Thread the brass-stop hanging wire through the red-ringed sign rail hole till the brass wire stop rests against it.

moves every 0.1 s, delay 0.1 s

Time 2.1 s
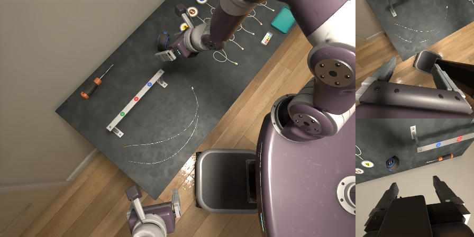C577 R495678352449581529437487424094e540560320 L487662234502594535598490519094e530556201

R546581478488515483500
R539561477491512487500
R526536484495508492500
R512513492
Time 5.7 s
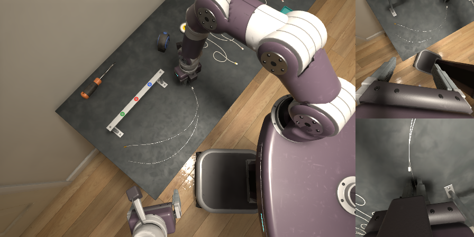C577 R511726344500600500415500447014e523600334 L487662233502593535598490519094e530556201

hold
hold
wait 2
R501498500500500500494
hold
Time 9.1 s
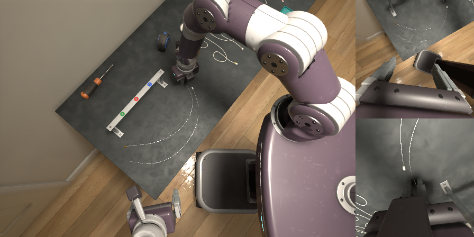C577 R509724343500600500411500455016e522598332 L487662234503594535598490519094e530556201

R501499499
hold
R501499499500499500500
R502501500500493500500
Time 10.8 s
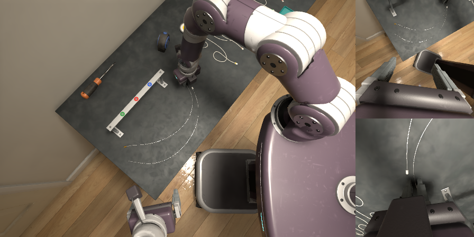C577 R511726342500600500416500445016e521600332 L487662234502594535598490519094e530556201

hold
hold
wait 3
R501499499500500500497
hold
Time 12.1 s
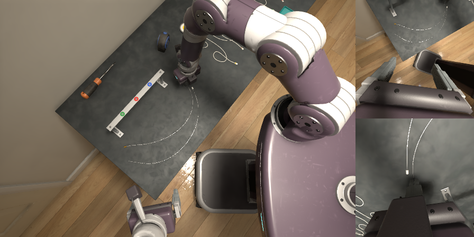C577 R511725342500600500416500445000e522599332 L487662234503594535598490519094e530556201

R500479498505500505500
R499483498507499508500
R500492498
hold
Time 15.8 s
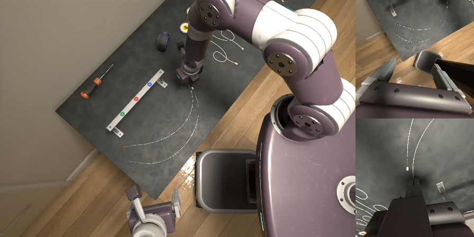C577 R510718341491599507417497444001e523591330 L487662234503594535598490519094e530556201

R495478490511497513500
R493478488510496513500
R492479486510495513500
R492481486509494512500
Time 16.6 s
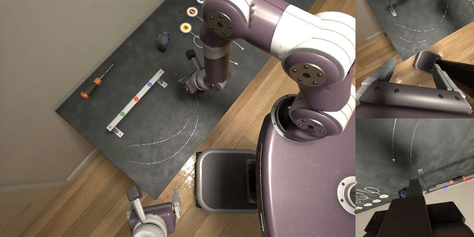C577 R505703333459587528426487433001e524584320 L487662233503594535598490519094e530556201

hold
hold
hold
hold
R499495496499505506500
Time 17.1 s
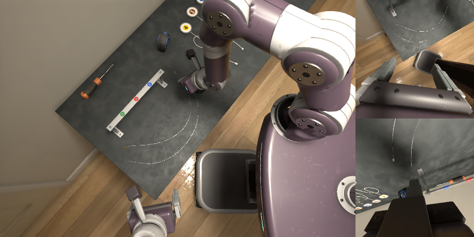C577 R505703333459587528427487433001e524584320 L487662234502594535598490519094e530556201

R497490493498510512500
R496488492497512514500
R496489491496512514500
R496490490495512513500
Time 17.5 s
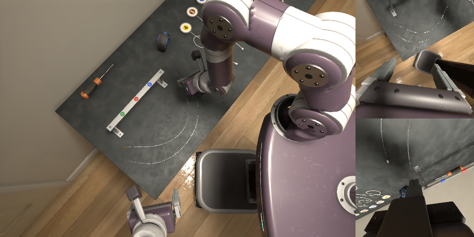C577 R504700331451581531422474444001e524584318 L487662234503594535598490519094e530556201

R495490491494511513500
R494490491494510514500
R494490491493510514500
R494490490492510513500
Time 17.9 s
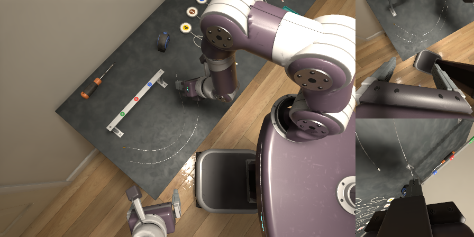C577 R502696327441573534420454461001e523586315 L487662234503594535598490519094e530556201

R494490490492509513500
R493491490492508513500
R493491491491508514500
R493492491490508513500
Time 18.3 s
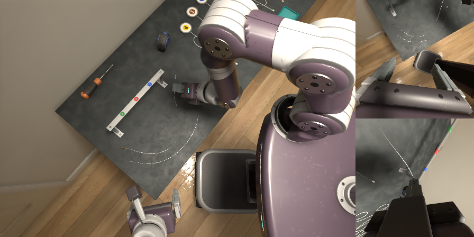C577 R498692323432565534427435480001e522587311 L487662234503594535598490519094e530556201

R492492491490508513500
R492492491489508513500
R493493491489508513500
R493493491489507512500
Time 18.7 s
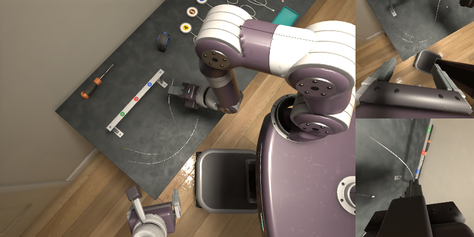C577 R495689320425557534440420501001e521590307 L487662234502594535598490519094e530556201

R492493492489507512500
R491494493489507512500
R492495493488507512500
R492494493488507512500
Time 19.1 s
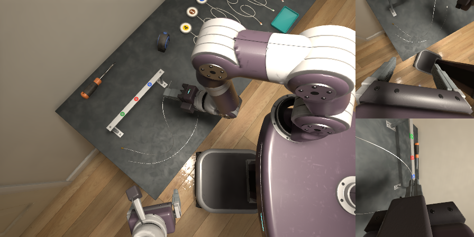C577 R491686316419548534456413521001e519592303 L487662233502594535598490519094e530556201

R492494493488506512500
R491495493488506512500
R491496494488506512500
R491496495488506512500e493509491
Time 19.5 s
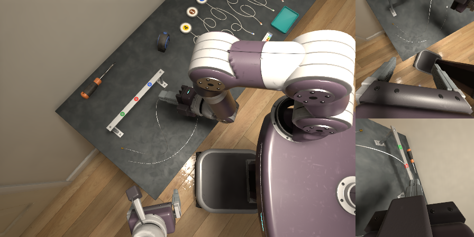C577 R487684313415540534476413542001e518595298 L487662233502594535598490519094e530556201

R492496496488506511500
R492497496487506511500
R491497496487506512500
R491497497488506512500
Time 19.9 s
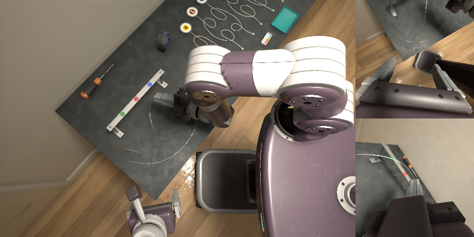C577 R482683312412532535495420560001e516599294 L487662233502594535598490519094e530556201

R491498498488506511500
R491498499487505511500
R491498499487505512500
R491499500487505512500
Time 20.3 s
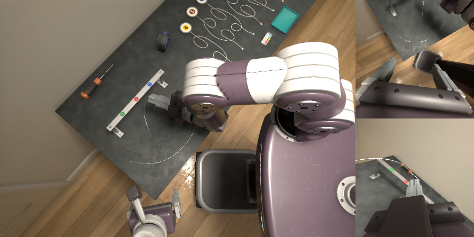C577 R478682311410523538514435574001e515602290 L487662233502594535598490519094e530556201

R491499500488505512500
R491500501488505512500
R491500502487505512500
R491500503487505512500
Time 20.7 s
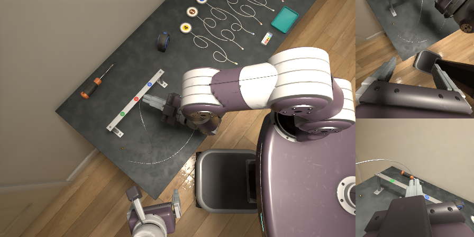C577 R473683311410514541531455584001e514607288 L487662233502594535598490519094e530556201

R491500503488504512500
R491501505488504512500
R491502506488504512500
R491502506488504513500
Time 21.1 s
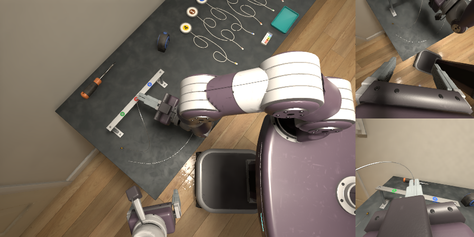C577 R468683313411507546544479588001e513611286 L487662233502593535598490519094e530556201

R492502506488503512500
R496501504493501507500
R500500501498500502500
hold
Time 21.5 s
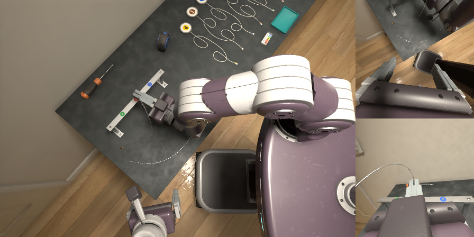C577 R464684316413500549549501587001e512616287 L487662233502593535598490519094e530556201

hold
hold
hold
hold
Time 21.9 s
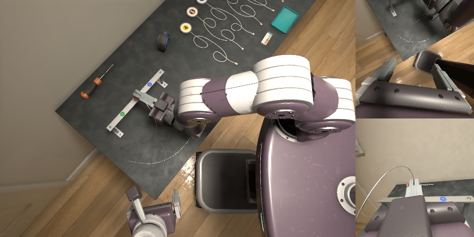C577 R464684316413500549549501587001e513616287 L487662233502593535598490519094e530556201

hold
hold
hold
hold
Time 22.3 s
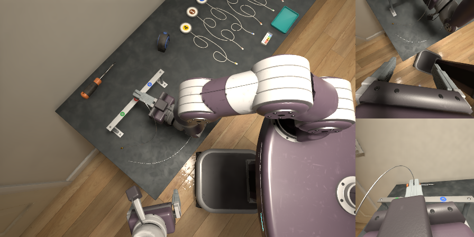C577 R464684316413500549549501587001e513616287 L487662233503593535598490519094e530556201

hold
hold
hold
R500500500
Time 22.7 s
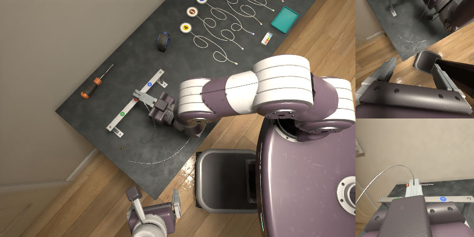C577 R464684316413500549549501587001e513616287 L487662233503593535598490519094e530556201

R498502500
R498503499
R499503499
hold
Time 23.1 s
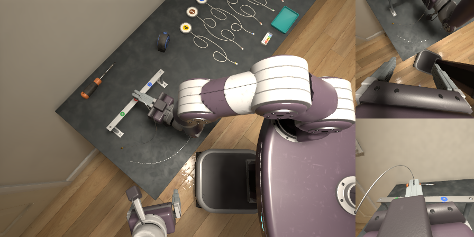C577 R464686316413500549549501587001e512617287 L487662233502593535598490519094e530556201

hold
hold
hold
hold
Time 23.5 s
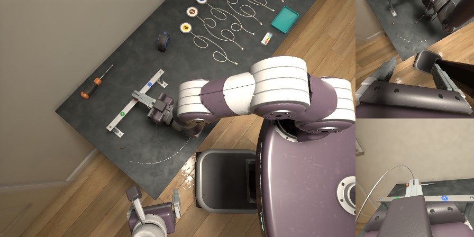C577 R463686316413500549549501587001e512618287 L487662233502593535598490519094e530556201

hold
hold
hold
hold
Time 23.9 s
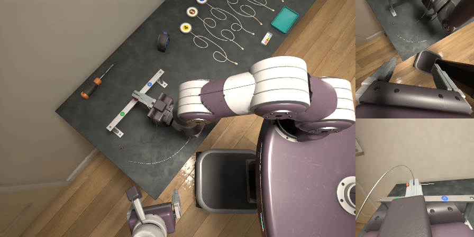C577 R463686316413500549549501587001e512618287 L487662233503593535598490519094e530556201

hold
hold
R501500500
R501502499
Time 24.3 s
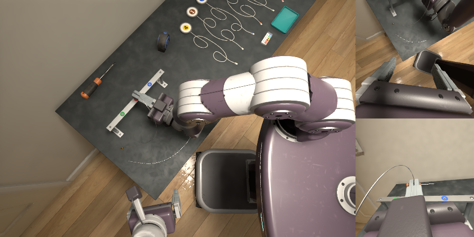C577 R463686316413500549549501587001e512618287 L487662233503593535598490519094e530556201

R501503499
R501502500
R501502500
R501503499
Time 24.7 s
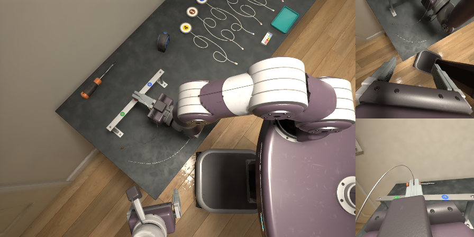C577 R463687316413500549549501587001e512619287 L487662233503593535598490519094e530556201

R501503499
R501502500
R501502500
hold
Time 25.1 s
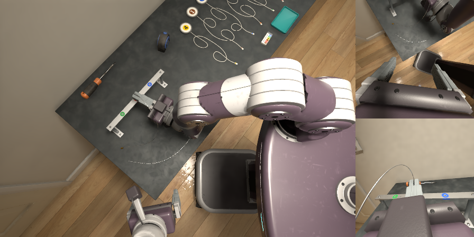C577 R463689316413500549549501587001e512621287 L487662233502593535598490519094e530556201

hold
hold
hold
hold
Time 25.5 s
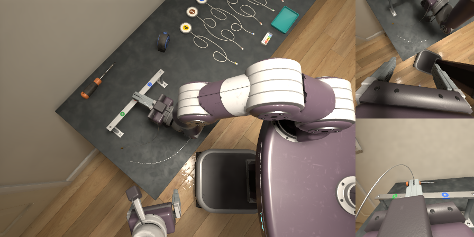C577 R463689316413500549549501587001e512621287 L487662233503593535598490519094e530556201

hold
hold
R501503500
R501507500
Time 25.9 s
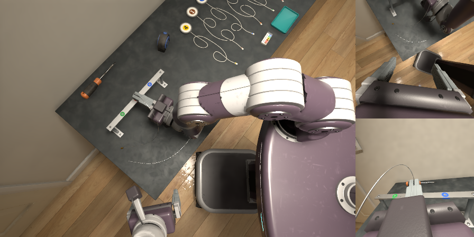C577 R463689316413500549549501587001e512621287 L487662233503593535598490519094e530556201

R501508499
R501509499
R501508500
R501507500
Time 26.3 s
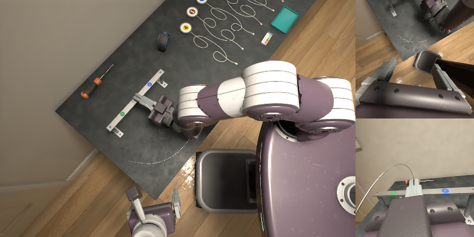C577 R463693316413500549549501587001e512625287 L487662233502593535598490519094e530556201

R501504499
R501501499500500500511
hold
hold
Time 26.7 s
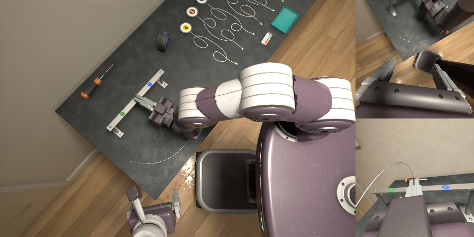C577 R463696316413500549549501587012e513627287 L487662233502593535598490519094e530556201

hold
R503499499500500500507
R508499495499501499500
R512501492498501497511
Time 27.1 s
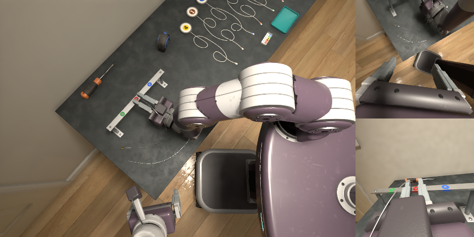C577 R464696315413500549549501587019e513627287 L487662233503593535598490519094e530556201

R510506493496502493500
R506511495494503489511
R503514497492503487500
R502515499491504486509
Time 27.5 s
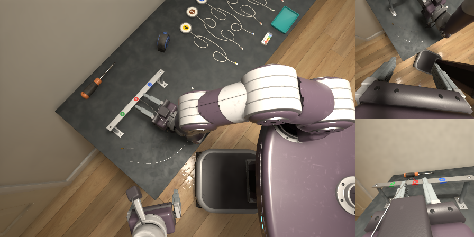C577 R467699313415512551552500586041e513623282 L487662233503593535598490519094e530556201

R501514500491504487500
R499512501492503489500
R494509505496502492500
R488507510498501496500
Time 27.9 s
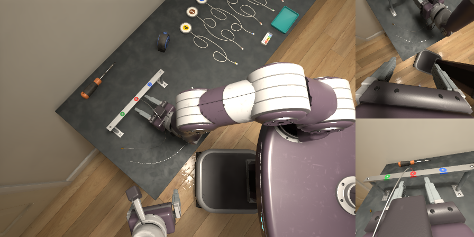C577 R467705313422534553556501583050e511617282 L487662233503593535598490519094e530556201

R485506512499500499500
R486504511
R491501506
hold
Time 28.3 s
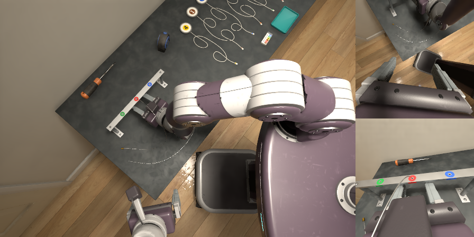C577 R461708317424537553557500582050e510618286 L487662233502593535598490519094e530556201

hold
R502499499500500500460
R501499500500500500460
R501499500500500500467
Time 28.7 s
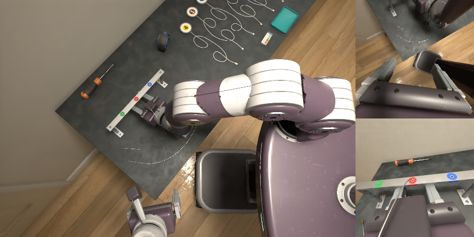C577 R460709318424538553557500582042e509618287 L487662233502593535598490519094e530556201

hold
hold
hold
R501499500500500500497
hold
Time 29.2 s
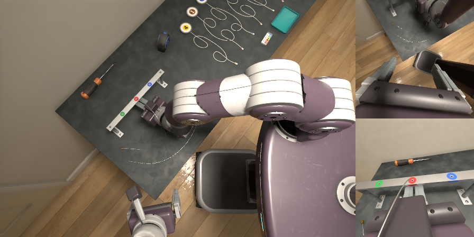C577 R460709318424538553557500582008e509618287 L487662233503593535598490519094e530556201

hold
hold
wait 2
R505507498497498494500
R510515497494495488500
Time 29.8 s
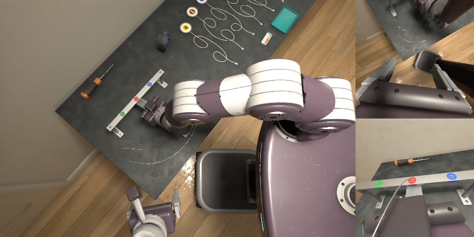C577 R461709318424539552556500583001e509618287 L487662233503593535598490519094e530556201

R516516497493494486500
R521515497492495485500
R525513496492495485500
R529512495493495485500
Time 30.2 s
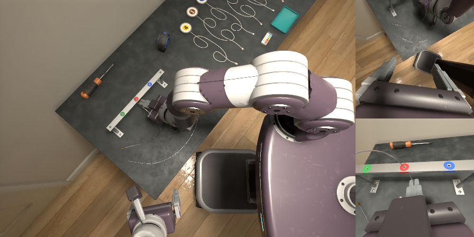C577 R468716316431560541549497587001e510613291 L487662234503593535598490519094e530556201

R531510495493495486500
R532509495493495486500
R533507496493495487500
R534505496494495488500
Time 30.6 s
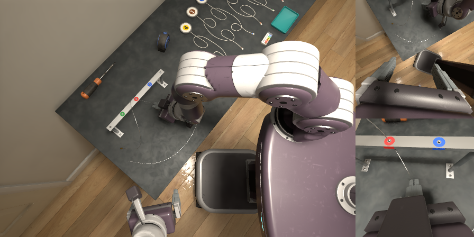C577 R481721314443577529541496591001e511608297 L487662233503593535598490519094e530556201

R534504496494496488500
R534503496494497489500
R534502496495496490500
R532501496496496491500
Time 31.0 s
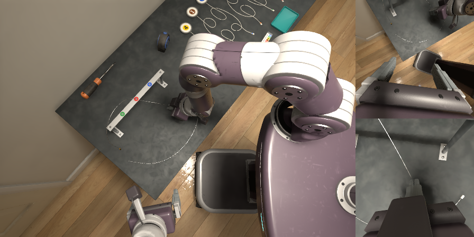C577 R496723313456588518535498594001e514603304 L487662234503593535598490519094e530556201

R519500498497498494500
R507500499
hold
hold
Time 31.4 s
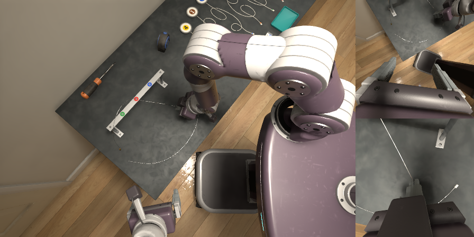C577 R503723312462591514532499595001e516601308 L487662234503594535598490519094e530556201

hold
hold
hold
hold
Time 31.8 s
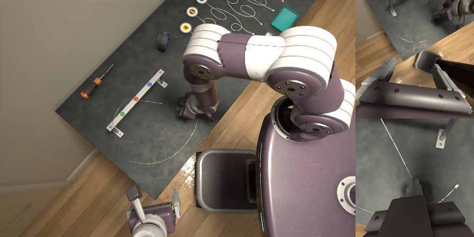C577 R503723312462591514532499595001e516601307 L487662234503594535598490519094e530556201

hold
R501499499500500500519
hold
hold
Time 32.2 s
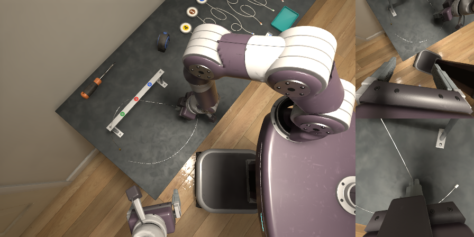C577 R503723312462592514532499595016e516601307 L487662234503594535598490519094e530556201

hold
R501499500500500500521
R489496501502502504500
R470492503505504510516
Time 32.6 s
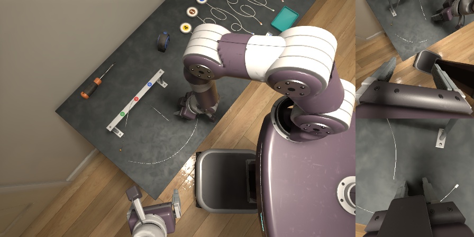C577 R503723312462591515533499594041e516601307 L487662234502594535598490519094e530556201

R459490504507504513500
R458489504507505514512
R459490505508506515500
R462491505508506516507
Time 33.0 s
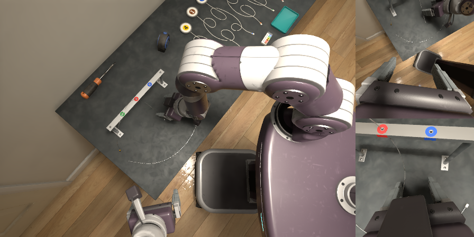C577 R485719314446580526540497592069e513603301 L487662233502594535598490519094e530556201

R465490504508505516500
R469488504508505516500
R474487503508505516500
R479486502508506516500
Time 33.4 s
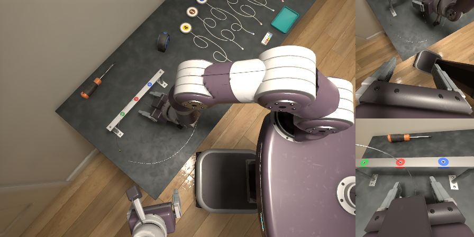C577 R469715316432562540548497588076e511609294 L487662233502594535598490519094e530556201

R483484502508506516500
R484484502508506516500
R489488501506504512500
R496494500
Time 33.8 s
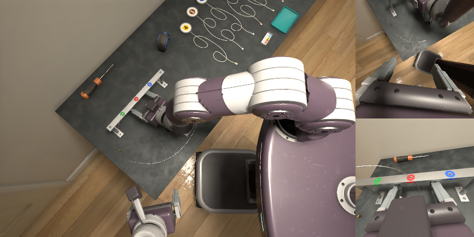C577 R461709317424541551556500583076e510616287 L487662233502594535598490519094e530556201

hold
R502499500501500501460
R502499500501500501460
R501500500500500500460
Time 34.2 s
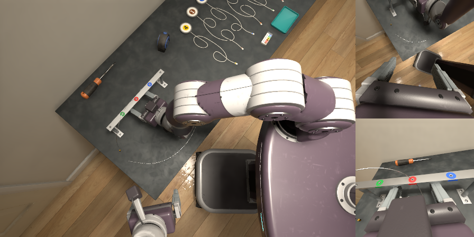C577 R461708317423537552557500582058e510618286 L487662233502594535598490519094e530556201

R501500500500500500465
R501499500500500500500
hold
hold
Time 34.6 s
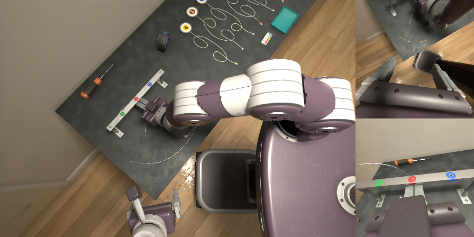C577 R461709317424537552557500582006e510618286 L487662233503593535598490519094e530556201

hold
hold
hold
hold
